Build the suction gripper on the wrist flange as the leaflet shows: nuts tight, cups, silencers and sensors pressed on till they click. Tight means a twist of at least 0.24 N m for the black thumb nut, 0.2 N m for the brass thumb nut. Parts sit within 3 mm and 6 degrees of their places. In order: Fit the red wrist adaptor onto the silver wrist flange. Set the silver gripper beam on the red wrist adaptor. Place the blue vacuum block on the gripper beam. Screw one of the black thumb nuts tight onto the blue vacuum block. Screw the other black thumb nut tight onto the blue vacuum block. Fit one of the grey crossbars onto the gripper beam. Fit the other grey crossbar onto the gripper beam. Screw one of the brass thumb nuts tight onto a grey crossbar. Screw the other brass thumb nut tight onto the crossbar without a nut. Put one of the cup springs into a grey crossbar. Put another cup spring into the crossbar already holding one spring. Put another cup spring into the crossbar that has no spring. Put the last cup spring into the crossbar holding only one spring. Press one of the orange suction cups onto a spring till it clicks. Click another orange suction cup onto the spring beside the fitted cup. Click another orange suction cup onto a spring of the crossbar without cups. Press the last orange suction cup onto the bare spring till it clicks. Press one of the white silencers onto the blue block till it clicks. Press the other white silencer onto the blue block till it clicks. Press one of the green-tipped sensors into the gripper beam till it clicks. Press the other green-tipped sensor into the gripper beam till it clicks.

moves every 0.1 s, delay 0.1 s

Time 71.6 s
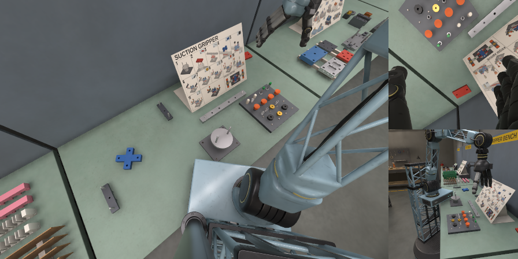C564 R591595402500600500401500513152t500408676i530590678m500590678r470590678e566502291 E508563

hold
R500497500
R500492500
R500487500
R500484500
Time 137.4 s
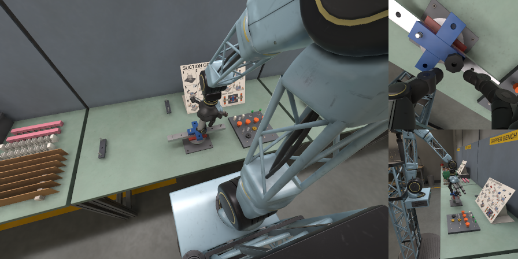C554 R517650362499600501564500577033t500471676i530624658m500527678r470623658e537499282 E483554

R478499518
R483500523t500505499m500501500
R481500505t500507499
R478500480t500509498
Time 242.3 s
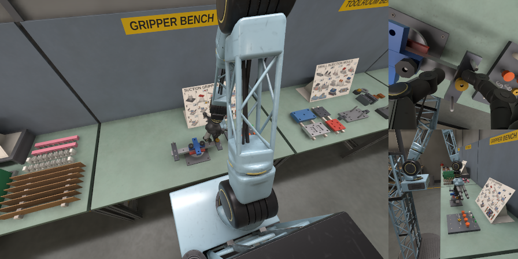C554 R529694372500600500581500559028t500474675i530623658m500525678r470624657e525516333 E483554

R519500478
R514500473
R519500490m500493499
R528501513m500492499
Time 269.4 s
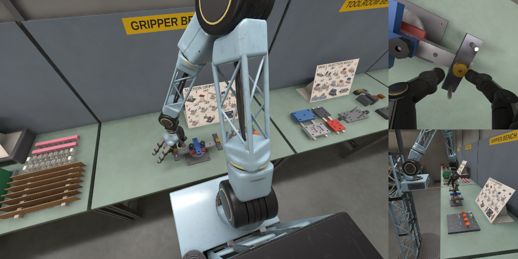C554 R471693358500600500419500441034t500473676i530624657m500530679r470625657e519520338 E483554

R485500476m500497499
R510500481m500499500
R520500477m500501501
R513500471t500505499m500501500
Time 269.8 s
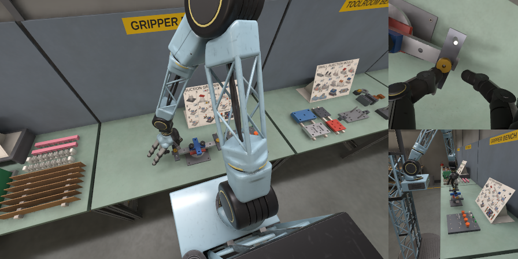C554 R467693352500600500419500441032t500468677i530624657m500524678r470625657e515519335 E483554

R507500482t500506499
R511501500t500507499
R516500510t500504499
R515500511t500501500
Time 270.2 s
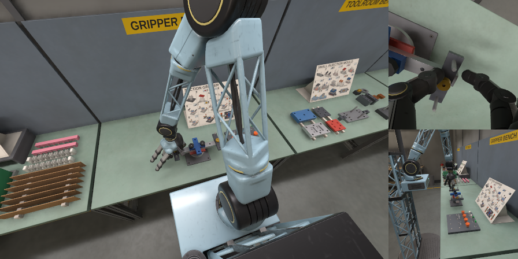C554 R472693346500600500419500441029t500473676i530624657m500525678r470625657e514517332 E483554

R513500509t500499500
R511500510
R498500512
R483500514t500499500
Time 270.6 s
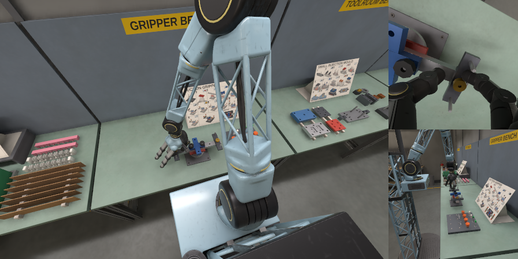C554 R477693350500600500419500441028t500474676i530624657m500525678r470625657e519517334 E483554

R481500521
R487500529m500497500
R492501518m500493499
R490500501m500492499
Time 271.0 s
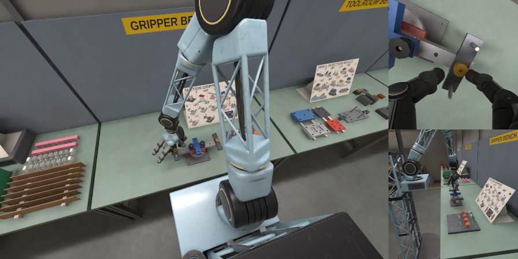C554 R472693358500600500419500441035t500473676i530624657m500531679r470625657e519520338 E483554

R485500490
R484499489m500499500
R486500490m500501500
R489500490
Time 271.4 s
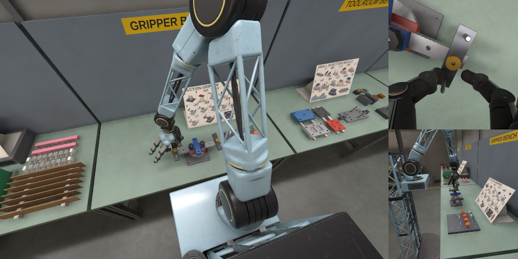C554 R466694356500600500419500441027t500473676i530624657m500524678r470625657e515521338 E483554

R503500488
R518499486
R520500477
R515501472
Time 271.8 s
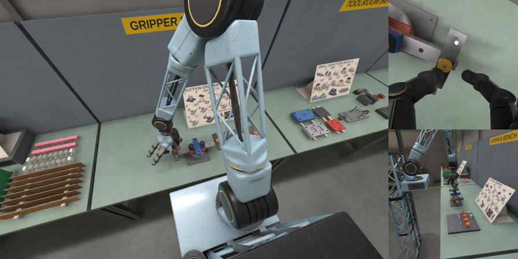C554 R466693352500600501419500441032t500470676i530624657m500525678r470625657e514519335 E483554

R519502490t500505499
R528501514t500505499
R515500523t500502500
R491500519
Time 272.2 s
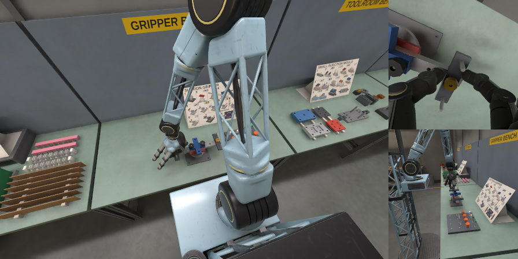C554 R475693349500600500419500441029t500473676i530624657m500525678r470625657e517517333 E483554

R481500521
R484501528t500499500e503509516
R481501510m500494499e493507508
R471500486e480503497
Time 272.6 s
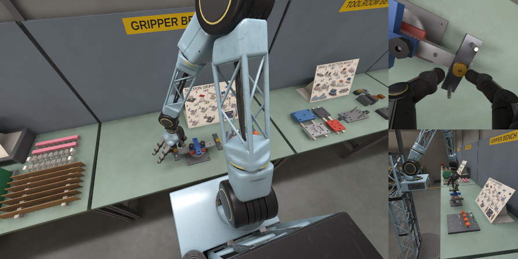C554 R471693358500600500419500441033t500473676i530624657m500529679r470625657e520520339 E483554

R477499479
R496499489m500500499
R511500495t500503500m500501500
R512501493
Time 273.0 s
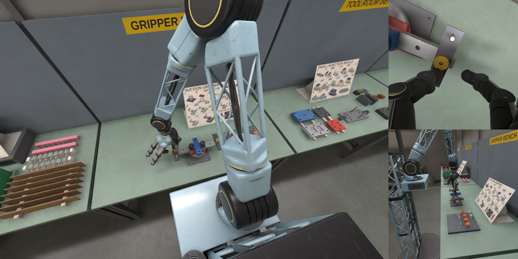C554 R464693353500600500419500441031t500470676i530624657m500524678r470625657e514520337 E483554

R510501493t500503500
R512502490t500504499
R511502480t500505499
R508502472t500505499
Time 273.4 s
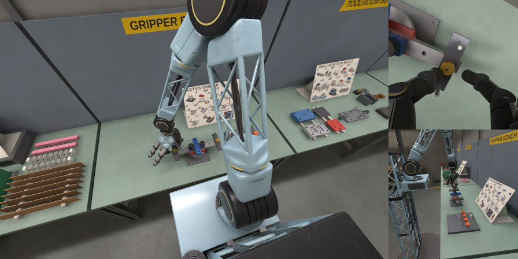C554 R467693352500600501420500441031t500470676i530624657m500525678r470625657e515519335 E483554

R507501483
R511501499t500507498
R515501510t500502499
R515500511t500499500
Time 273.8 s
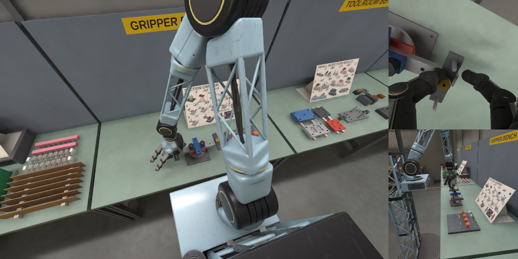C554 R472693346500600500419500441027t500474676i530624657m500525678r470625657e515517332 E483554

R514500510
R511500510t500498501
R497500512
R482500514
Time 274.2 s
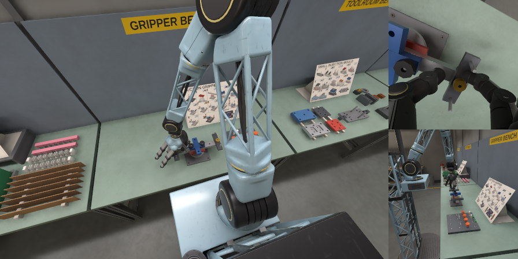C554 R477693350500600500419500441028t500474675i530624657m500525678r470625657e519517334 E483554

R481500521
R484500532
R509503492499500499500
R515502475499500499500m500492499
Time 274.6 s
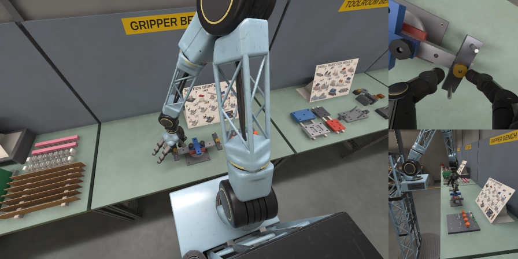C554 R472693358500600500420500441035t500473676i530624657m500531679r470625657e520520339 E483554

Rm500491499
Rm500487497
R500501503m500497499
R495499502
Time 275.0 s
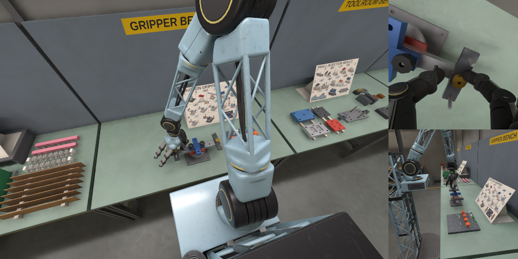C554 R475694351501600499420500441030t500473676i530624657m500526679r470625657e519519336 E483554

R486500505501501501500
R484501507
R490501504m500497499
R497501501500500501500
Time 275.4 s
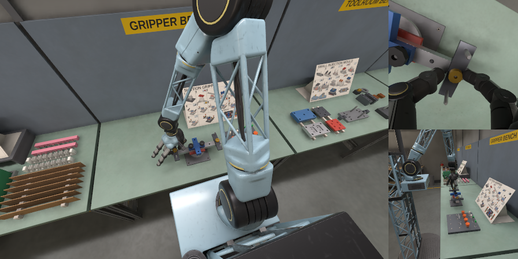C554 R471694353500600499419499441029t500473676i530624657m500526678r470625657e517519337 E483554

R500502500499500502500m500501500
R500502500498501503500t500504500m500497501
Rt500505500m500496501
R501500500t500505500m500495500
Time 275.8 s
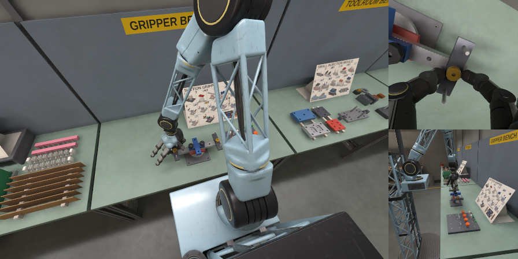C554 R470694353498600498419497441027t500474676i530624657m500524678r470625657e519520339 E483554

Rt500505500m500499500
Rt500505498i500500501m500492497
Rt500513495i500496504m500478491r500496503
Rt500521490i500493506m500465483r500493506
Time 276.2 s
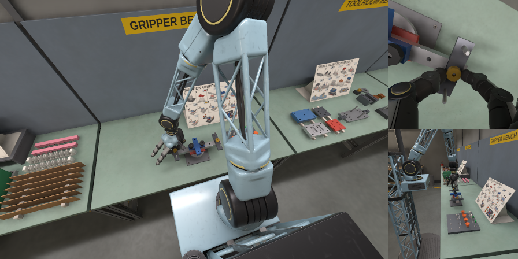C554 R470694353497600498419496442021t500477676i530625657m500522679r470625657e519520339 E483554

Rt500523489i500493506m500462481r500493506
R500500500500505500500t500524489i500492506r500492506
R500500500500513500500t500523490i500492506r500492506
R500499500500520500500i500492506r500492506
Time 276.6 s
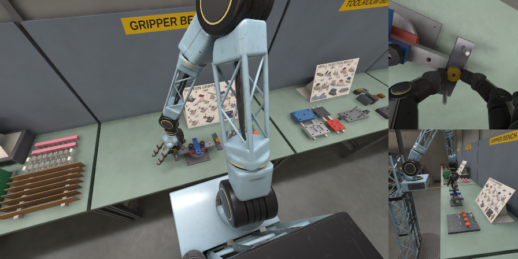C554 R470695353497600498417496444018t500479675i530617663m500520678r470617664e519521339 E483554

R500499500500524500500i500492505r500492505
R500500500500525500500i500492505r500492505
R500499500500524499500i500493504r500494504
R500499500500524499500i500492504r500493504
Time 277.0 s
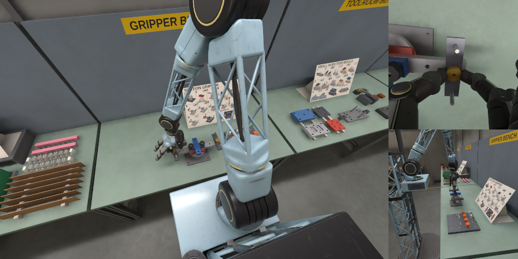C554 R470695353496600498404496473017t500479675i530607670m500520678r470606671e515519336 E483554

R500500500501525500500r500496502
R499499500501520500500i500495503r500498501
Ri500495502r500498501
hold
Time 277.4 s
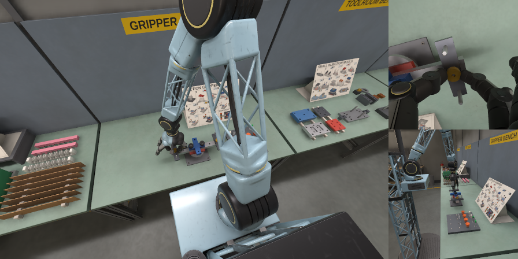C554 R470695353496600500400496505018t500479675i530599674m500520678r470601674e511518332 E483554

hold
R500500500500500500500
hold
hold
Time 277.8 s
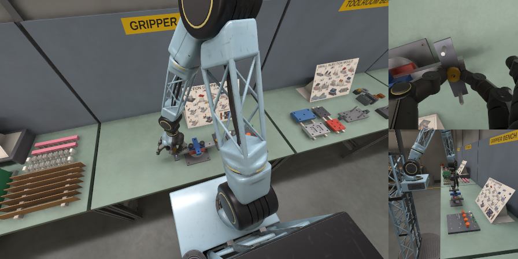C554 R470695353496600500400496507018t500479675i530595676m500520678r470599675e511518332 E483554

hold
R500500500500500500500
hold
hold
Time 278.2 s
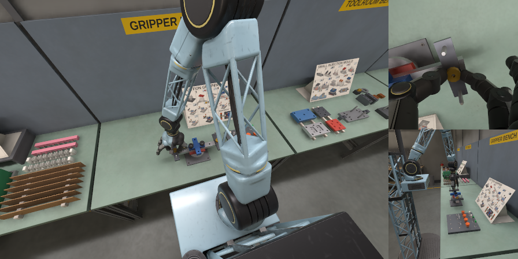C554 R470695353495600499400495506018t500479675i530595676m500520678r470599675e512518332 E483554

hold
R500500500500502499500t500517493m500473488r500499500
R500499501501500499500t500505498m500492497
R499499501501488499500t500499500m500501500r500501500
R499500501501475499500r500501500
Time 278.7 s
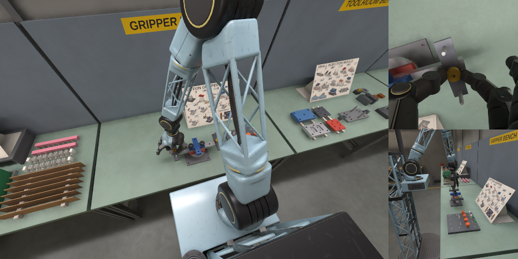C554 R470695353496600499400496506018t500479675i530595676m500520678r470598675e511518332 E483554

R500500501500469500500t500500499m500501500
R500500500500467500500t500500499m500501500
R500500500500468500500t500498500m500503500
R500500500500470500500t500497500m500503500
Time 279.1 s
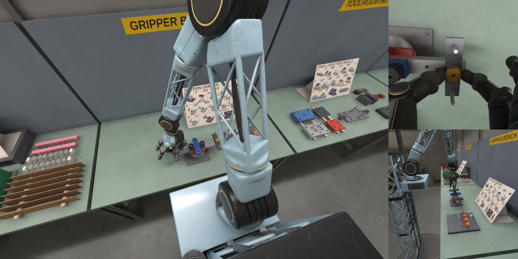C554 R470695353496600499406496466023t500476675i530595676m500523679r470599675e515519336 E483554

R500500500500481500500
Ri500510495r500508495
Ri500519489r500514491
Ri500520488r500519487
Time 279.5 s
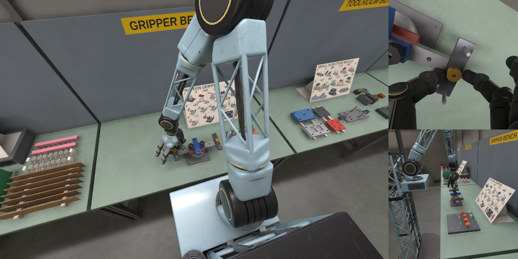C554 R470695353497600498420496440029t500473676i530597675m500525679r470601674e518520339 E483554

Rt500501500i500521485m500497499r500519486
Rt500504500m500494499
hold
Rt500504500m500495500
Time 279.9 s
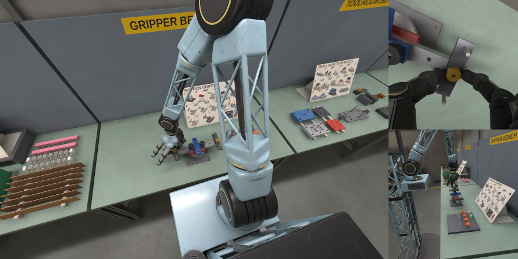C554 R470695353497600498420496441026t500474675i530622659m500523678r470623659e519520339 E483554

Rt500504500m500501500
Rt500503499m500494498
Rt500511496i500495504m500479492r500497503
Rt500520491i500493506m500467484r500493506
R501500500500501500500t500522490i500492506m500464482r500491508
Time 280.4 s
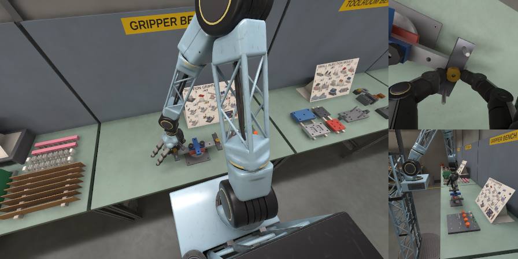C554 R470695353497600498420496441019t500478675i530622659m500520678r470623659e519520339 E483554

R501499500500510500500t500523490i500492506m500464482r500492506
R501499499500519500500i500492506r500491506
R501499499500524500500i500492505r500494504
R501499499500525500500i500492505r500498501
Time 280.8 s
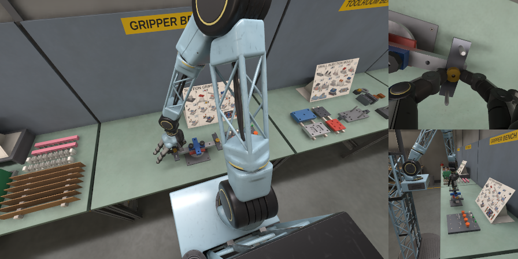C554 R470695353497600498411496456018t500479675i530612666m500520677r470608670e517520337 E483554

R501499499500526500500i500492505
R501499499500526500500i500492505
R501499499500525500500i500492504
R500499499500523499500i500492504r500505497
